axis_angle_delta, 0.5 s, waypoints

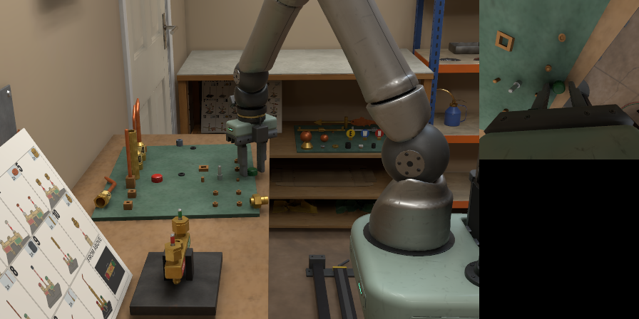R 341 -299 23, 0 0 -100, -81 -58 0, 38. Base. Camera 291 1065 549, 5 -94 -35, -100 -5 -2

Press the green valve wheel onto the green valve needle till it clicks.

position: 0.0 0.0 0.0; gripper: 0.0
